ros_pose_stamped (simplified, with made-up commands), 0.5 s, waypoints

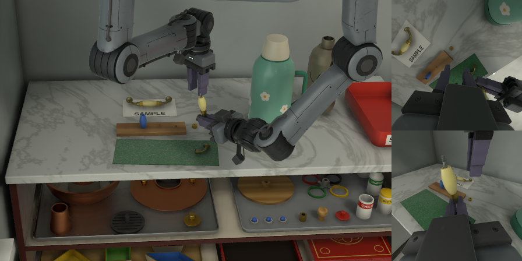R 217 58 107, 75 62 -24, 66 -72 20, 7. L 314 81 156, 4 -2 -100, -72 -69 -2, 32. Base. Camera -1371 81 1043, 85 0 -52, 2 -100 3
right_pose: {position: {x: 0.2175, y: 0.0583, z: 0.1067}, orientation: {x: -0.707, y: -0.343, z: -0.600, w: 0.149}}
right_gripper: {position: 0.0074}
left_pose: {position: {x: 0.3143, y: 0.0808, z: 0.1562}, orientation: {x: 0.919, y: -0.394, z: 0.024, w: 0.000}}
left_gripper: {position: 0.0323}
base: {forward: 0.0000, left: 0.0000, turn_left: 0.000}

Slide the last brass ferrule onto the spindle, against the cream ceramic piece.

right_pose: {position: {x: 0.2178, y: 0.0584, z: 0.1069}, orientation: {x: -0.707, y: -0.343, z: -0.600, w: 0.150}}
right_gripper: {position: 0.0000}
left_pose: {position: {x: 0.3531, y: 0.0821, z: 0.0624}, orientation: {x: 0.852, y: -0.524, z: -0.002, w: 0.002}}
